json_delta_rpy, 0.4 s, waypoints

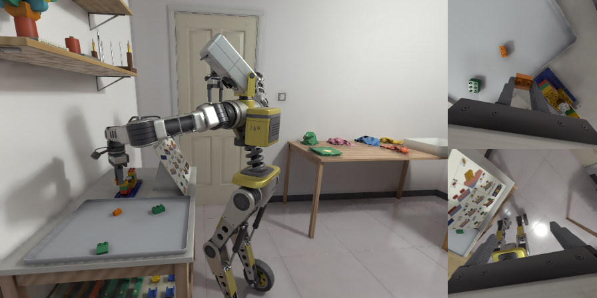R 345 -205 466, 0 0 -100, 0 -100 0, 110. L 411 437 127, 0 0 -100, 96 -29 0, 31. Base. Camera -447 936 503, 52 -82 -25, -84 -54 1

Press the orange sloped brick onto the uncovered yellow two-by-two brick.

{"right": {"position": {"x": 0.0, "y": 0.0, "z": -0.1}}, "left": {"position": {"x": 40.1, "y": -32.7, "z": 0.9}, "rotation": {"roll": 0.2, "pitch": -0.1, "yaw": 30.7}, "grip": 0.19}, "base": {"forward": 0.0, "left": -0.1, "turn_left": 0.0}}
